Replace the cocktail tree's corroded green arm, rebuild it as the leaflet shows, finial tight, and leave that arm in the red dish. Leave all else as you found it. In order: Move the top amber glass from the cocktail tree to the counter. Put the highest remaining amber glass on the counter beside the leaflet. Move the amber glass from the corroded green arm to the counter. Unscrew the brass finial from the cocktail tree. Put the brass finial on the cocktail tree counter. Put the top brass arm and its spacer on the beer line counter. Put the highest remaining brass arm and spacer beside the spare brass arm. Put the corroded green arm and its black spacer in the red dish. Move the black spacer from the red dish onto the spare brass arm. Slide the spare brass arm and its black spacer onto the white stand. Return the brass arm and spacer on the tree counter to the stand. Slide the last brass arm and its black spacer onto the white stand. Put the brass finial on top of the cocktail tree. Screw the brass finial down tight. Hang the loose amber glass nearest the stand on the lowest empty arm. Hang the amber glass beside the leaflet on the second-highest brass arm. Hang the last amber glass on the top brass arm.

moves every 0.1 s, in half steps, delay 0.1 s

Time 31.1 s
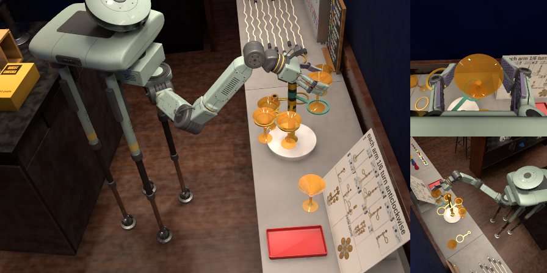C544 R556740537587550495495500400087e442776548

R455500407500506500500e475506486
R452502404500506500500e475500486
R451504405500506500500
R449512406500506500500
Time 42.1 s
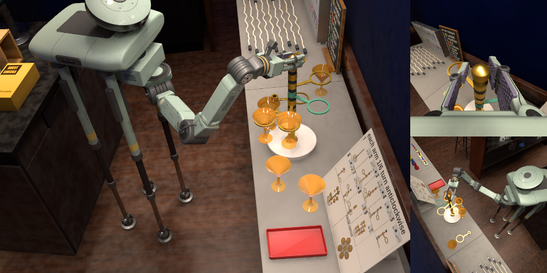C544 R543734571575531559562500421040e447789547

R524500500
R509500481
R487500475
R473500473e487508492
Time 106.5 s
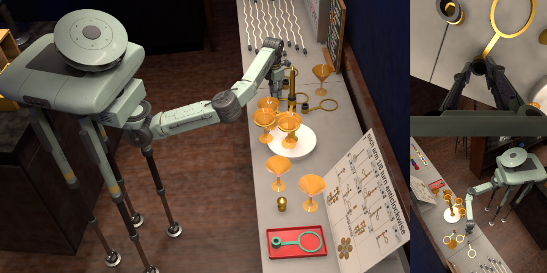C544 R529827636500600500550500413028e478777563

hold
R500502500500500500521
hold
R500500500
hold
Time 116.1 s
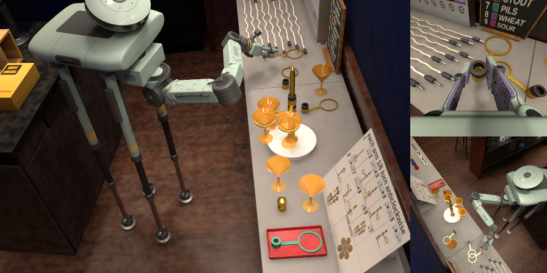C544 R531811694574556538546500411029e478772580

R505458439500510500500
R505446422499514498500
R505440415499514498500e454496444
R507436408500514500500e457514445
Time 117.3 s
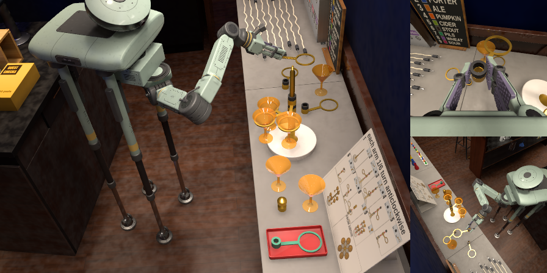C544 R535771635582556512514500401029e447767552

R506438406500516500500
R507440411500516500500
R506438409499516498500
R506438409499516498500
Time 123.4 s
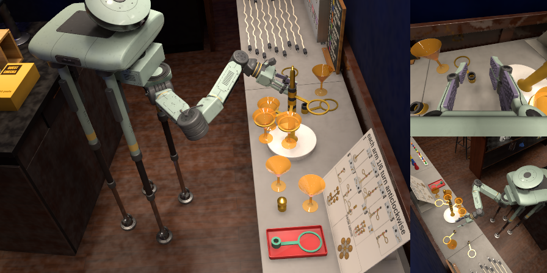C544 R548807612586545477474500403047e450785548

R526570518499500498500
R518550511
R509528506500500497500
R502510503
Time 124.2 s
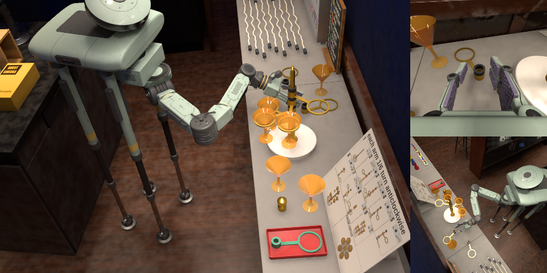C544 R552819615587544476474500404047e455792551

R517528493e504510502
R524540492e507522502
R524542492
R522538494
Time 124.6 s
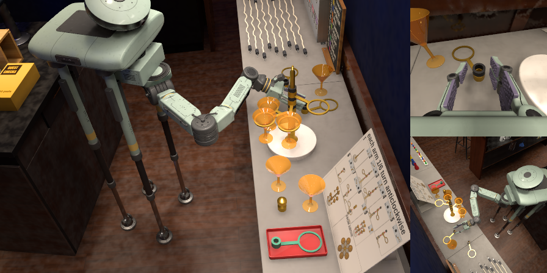C544 R557826613587544476474500404047e456795551

R516528495
R508516497
hold
hold
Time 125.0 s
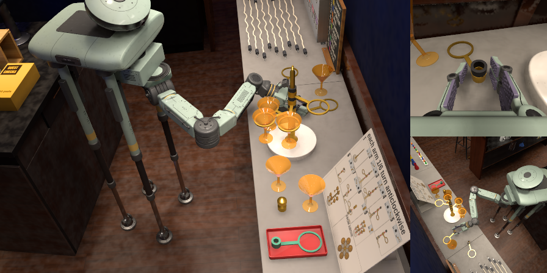C544 R559830613587544476474500404047e457798551

hold
R500500500500500500460
R500500500500500500460
R500500500500500500460
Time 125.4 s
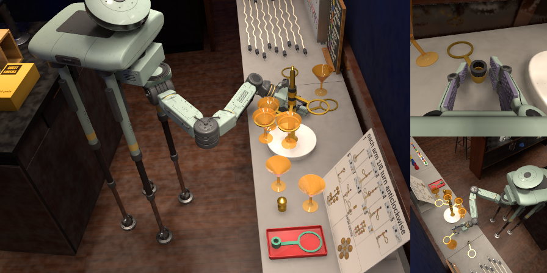C544 R559830613587544476474500404040e457798551

R501500502500500500460
hold
hold
hold
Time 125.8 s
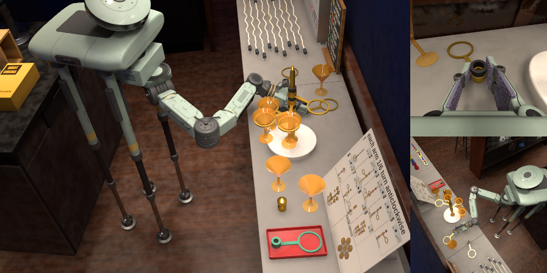C544 R559830613587544476474500404029e457798552

hold
R500494500
R500484500
R500472500
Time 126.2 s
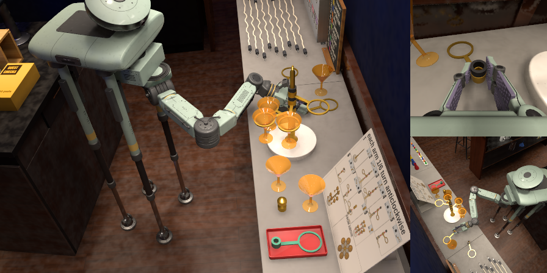C544 R559828613587544476474500404029e457797552

R498466501
R498466501
R500472500e497478500
R499482498e498482501
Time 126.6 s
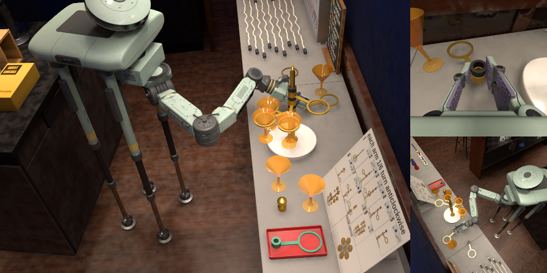C544 R559822613587544476474500404029e457793552

Re500498500
hold
hold
hold
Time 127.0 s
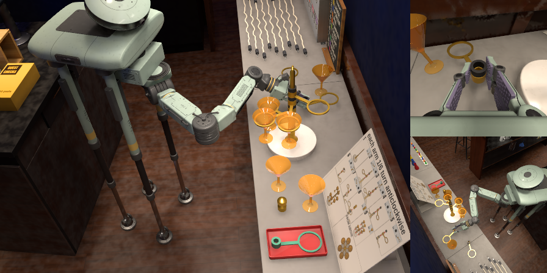C544 R559821613587544476474500404029e457793552

R499480496
R497456490
R493432483
R489414478
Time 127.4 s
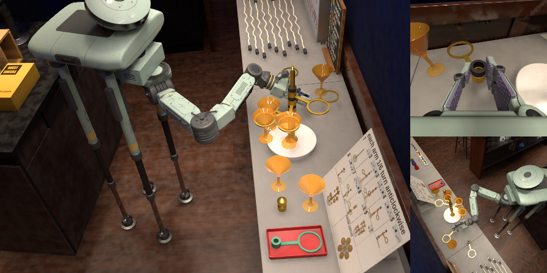C544 R558810610587544476474500404029e454789550

R487404475e470448490
R488398474e469446491
R488396474e471452494
R488396474499498498500e470454497
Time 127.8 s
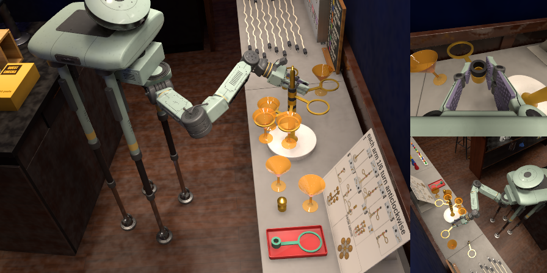C544 R556791605587544477474500403029e448778549

R490394473
R488398474
R487398472
R486400468
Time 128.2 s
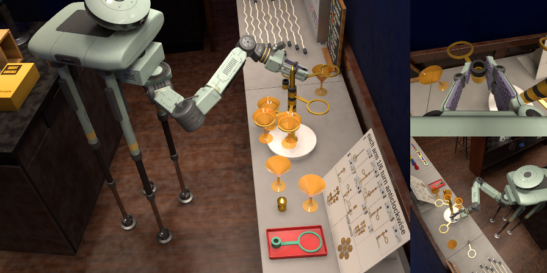C544 R553768599587544477475500403029e442768549

R485404462
R481404457
R478412449500498500500
R474414440
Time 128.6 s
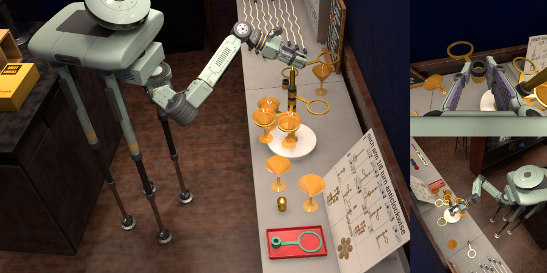C544 R549748590587544478476500403029e436762549

R471424432
R469430431
R469438431
R471448437500500497500
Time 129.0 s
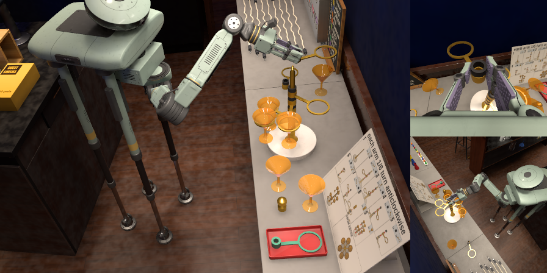C544 R542732575587545478476500403029e429760547

R477472452
R487498472
R496506488
hold
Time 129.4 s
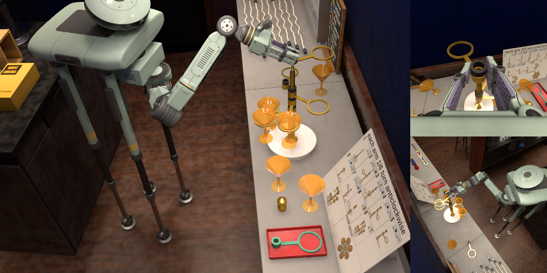C544 R539729567587544479476500403029e426761546

hold
hold
R500512500
R498526501
R500534500
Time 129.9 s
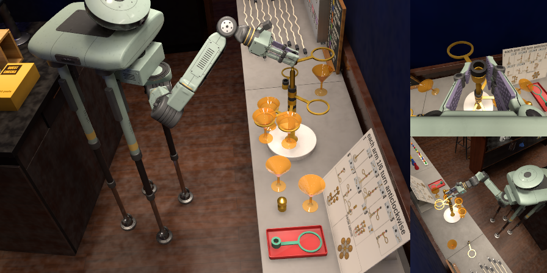C544 R539732567587544479476500403029e425763545

R500536500
R500536500500498500500
R500540500
R500548500
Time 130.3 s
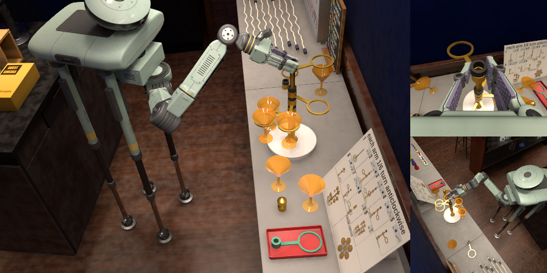C544 R539740567588544479477500403029e423768542

R498556501
R498554501
R498548501
R498538501
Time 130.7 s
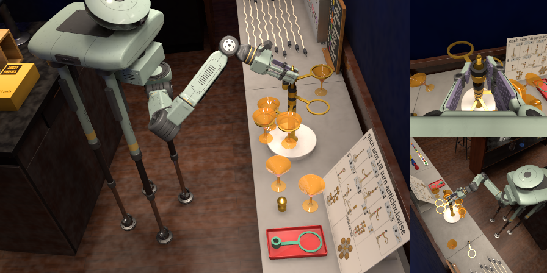C544 R539751567588543479477500403029e421775539

R498524501
R498512501
hold
hold
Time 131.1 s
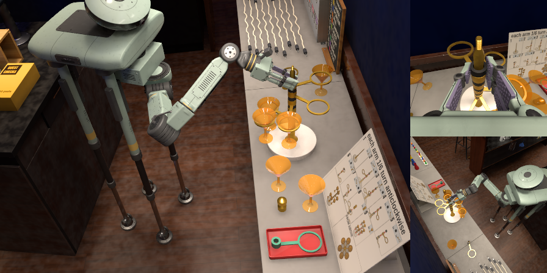C544 R539756567588544479477500403029e420777539

R498500501500500500518
hold
hold
hold
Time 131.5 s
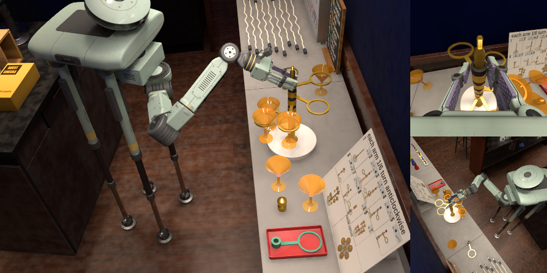C544 R539756567588543479477500403046e420777539

R502500499
hold
R496492501
R485476503
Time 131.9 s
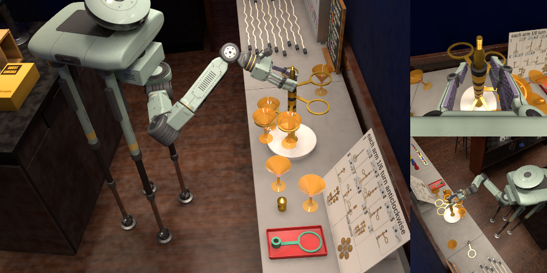C544 R538756567588544479477500403047e420777539

R472464513498498501500
R460464527500494503500
R465492543500488503500
R482540557500480503500
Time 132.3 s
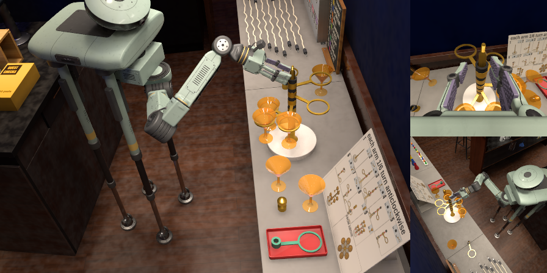C544 R531751575588545485483499401047e417774539

R496574565500474503500e506556488
R498582568501472504500e512564489
R496582570499472506500
R496582570499474506500
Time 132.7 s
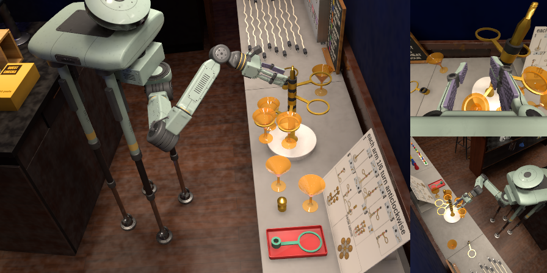C544 R530767588588547500501498400047e419786537

R498580568501474504500
R501578569500472503500
R503578572498472504500
R505574575499474506500
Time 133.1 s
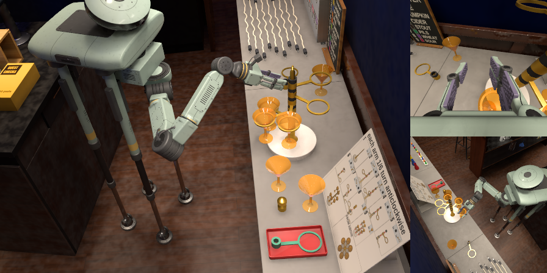C544 R530785604585549518522498402047e422798537

R508568579499474506500
R508568583499472506500
R511564583498472504500
R515560585500472503500
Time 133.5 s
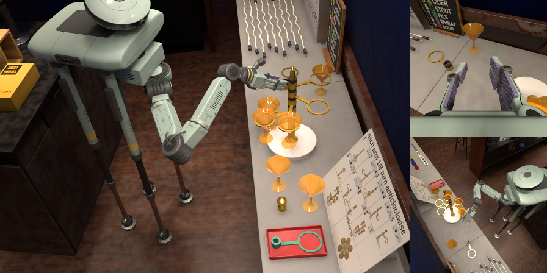C544 R533801624577553536544498410047e431805539

R521554586501474504500
R522552588499474506500
R521548586498474504500
R522544581500476503500
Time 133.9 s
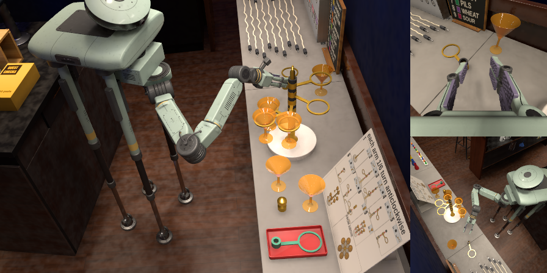C544 R537811641568555548559499419047e444810545

R519536567500480503500
R513526548501486502500
R506514525500494500500
R503504510500498500500
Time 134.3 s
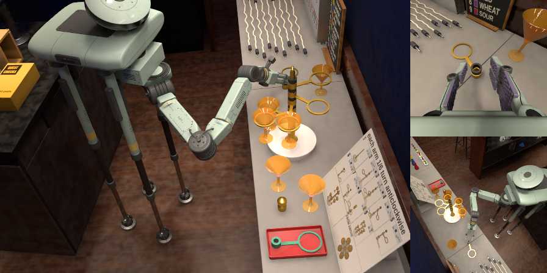C544 R540817652561556556567500426047e452812549

hold
R499500498
hold
hold
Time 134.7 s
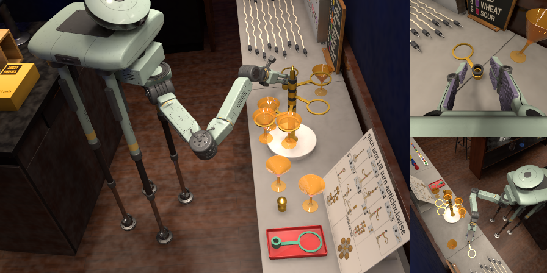C544 R540817652561556556567500426047e452812549

R506514505
R511532512
R515544517
R515544517
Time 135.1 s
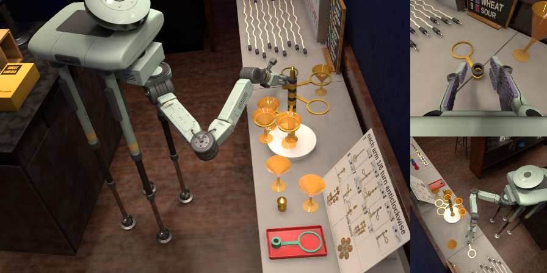C544 R542823655561556556567500426047e453816551

R512540513500498500500
R510532510
R506516505
hold
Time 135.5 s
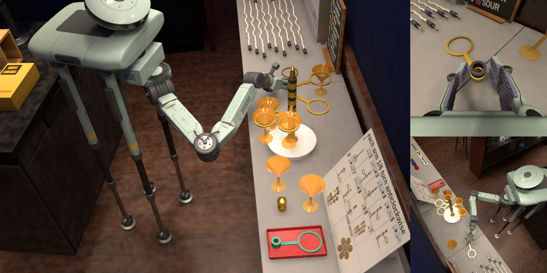C544 R544830657561556556568500427047e454819553

R500500500
hold
R500500500500500500460
R500500500500500500460
R500500500500500500460
R500500500500500500460
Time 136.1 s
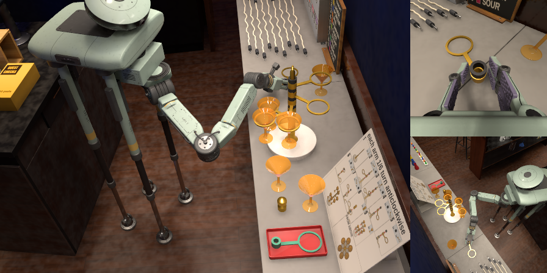C544 R544830657561556556568500427034e454819553

R500500500500500500465
hold
hold
hold
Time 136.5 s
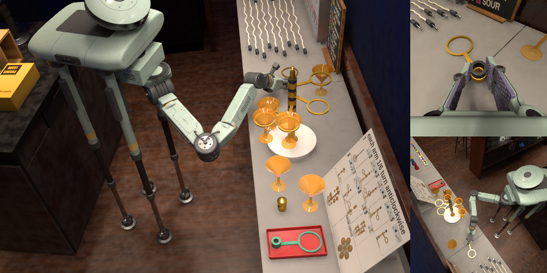C544 R544830657561556556568500427029e455819553

R500498500
R500490500
R500478500
R500468500
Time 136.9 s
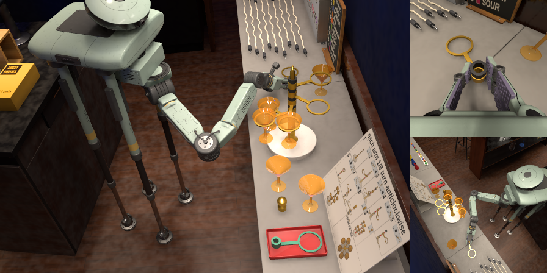C544 R544827657561556556568500427029e455818553

R499466498
R499470498
R498478501
R501486502
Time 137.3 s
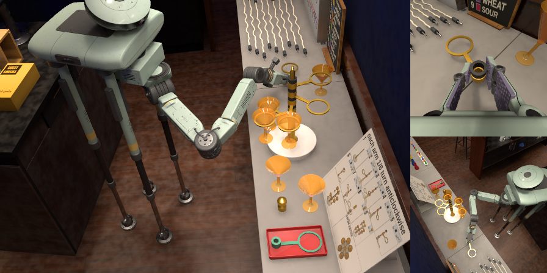C544 R544822657561556556568500427029e456814553

hold
hold
hold
R498480494
R498458484
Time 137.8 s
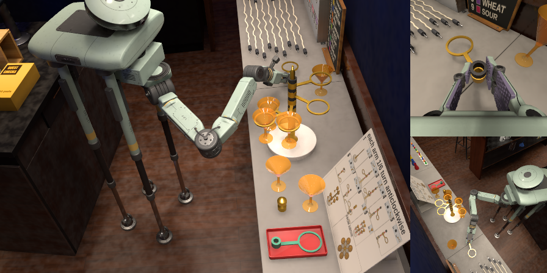C544 R544820657561556556568500427029e456813553

R500434476
R498416470
R497404465502498499500
R498404460
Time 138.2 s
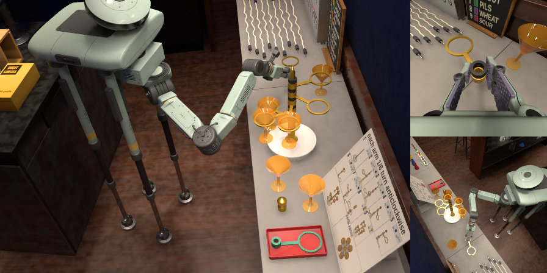C544 R544805651560556556568500427029e455804550

R499404451
R497410445500498500500
R496414441
R496416434
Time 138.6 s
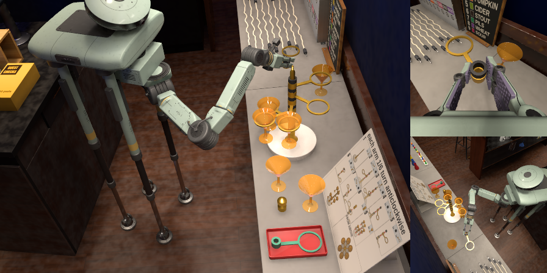C544 R543783638559556558570500428029e452795548

R496422426
R496430424
R497432418500498500500
R497438418
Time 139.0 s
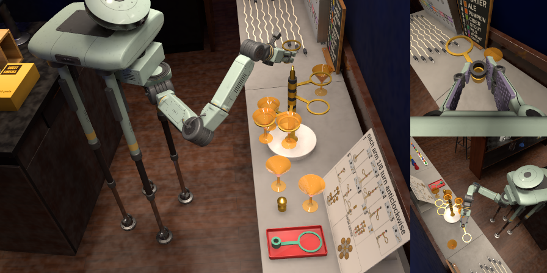C544 R542766621559556558570500429029e448789547

R497438418
R496436416502500499500
R495436415
R496436414499500498500
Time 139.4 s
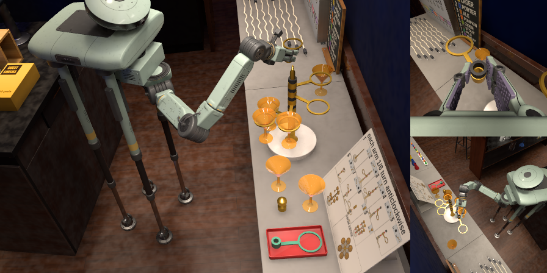C544 R541752603558556559571501429029e445782546

R496436416499498498500
R494436418
R496436416500500500500
R497438418
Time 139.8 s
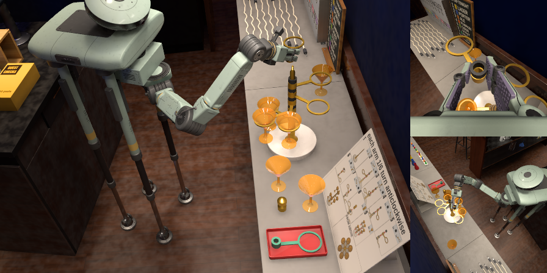C544 R540740586558556560572500431029e445772549

R498442422500500500500
R499448427
R498474447
R499500468
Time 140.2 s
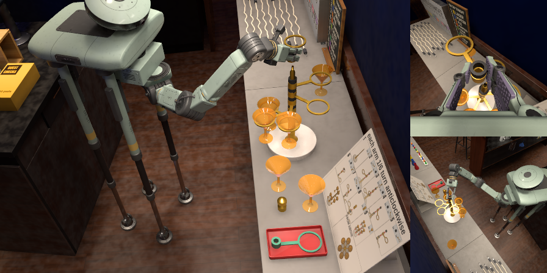C544 R539728569557556560573500431029e447760555

R502508486
hold
hold
hold
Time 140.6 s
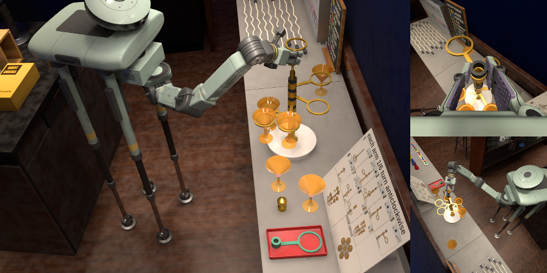C544 R539729567557556560572500431029e447761555

R500512500
R500524500
R499530498502498499500
R500532500
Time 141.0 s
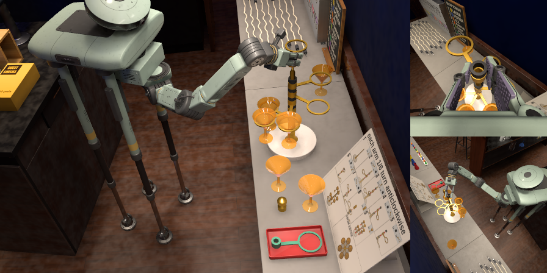C544 R539733567557556560572500431029e446765552

R500532500
R500534500
R500534500
R498534497
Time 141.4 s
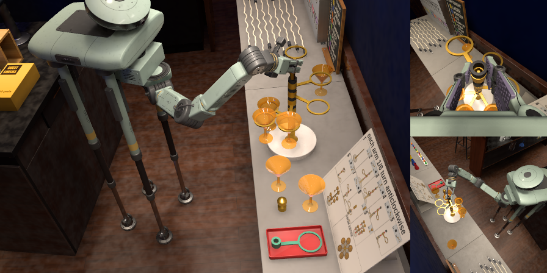C544 R539741567557556560573500431029e444772548

R498526497
R499520498
R499512498
hold
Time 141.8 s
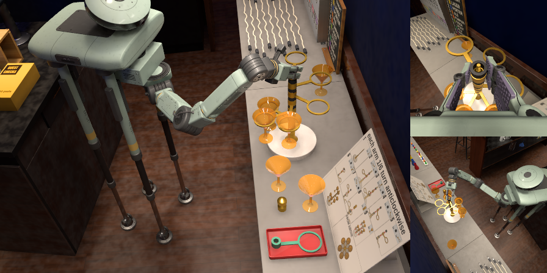C544 R539746567557556560573500431029e443776546

hold
R498500497498500501520
hold
hold
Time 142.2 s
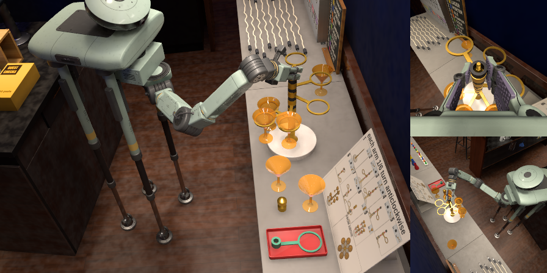C544 R539746567557556560573500431029e443776547

hold
hold
hold
hold
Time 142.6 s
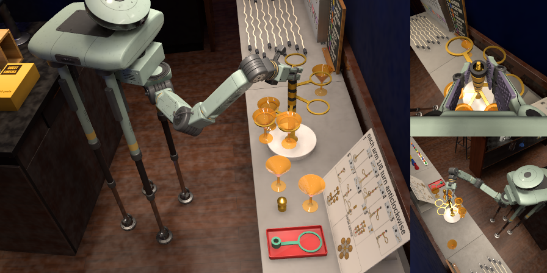C544 R539746566557556560573500431042e443776546

hold
hold
hold
R500496500
R494482495
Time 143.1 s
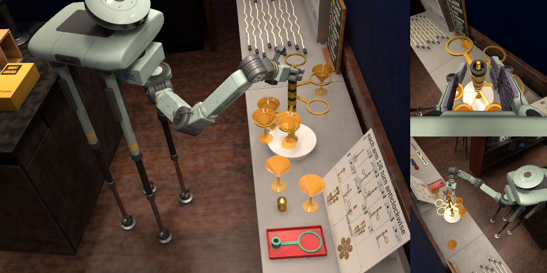C544 R539746567557556560573500431049e443776547

R485466486
R473454470502502499500
R467454455502506499500
R461490437500512497500
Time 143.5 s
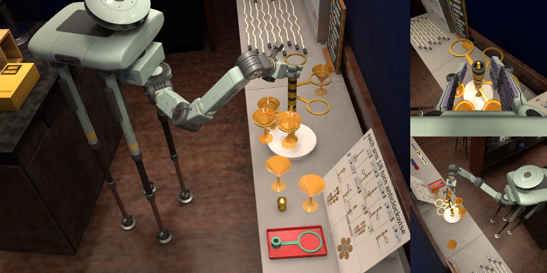C544 R535738562558556560572500431049e441769548

R459532426501516494500e448550463
R457558417502520493500
R458558422505520494500
R456558423504520495500
